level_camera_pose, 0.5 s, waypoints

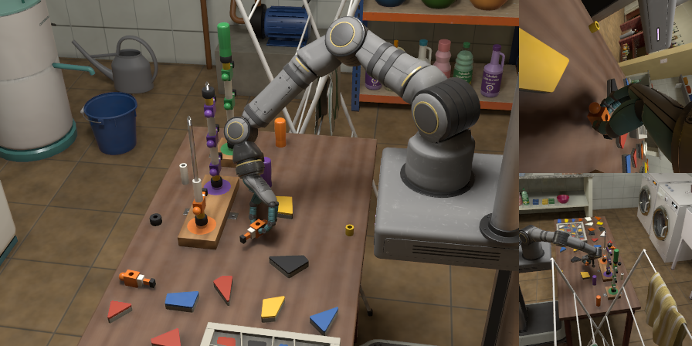R -48 1033 1242, -28 91 -29, 72 0 -69, 17, tips 13 25 104, 20 55 105, 5 55 104. Base. Camera 1069, -3 58 81, 100 4 0
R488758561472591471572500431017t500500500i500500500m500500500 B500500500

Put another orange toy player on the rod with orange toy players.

R482738554464592483544500410002t502515495i498490497m500493498
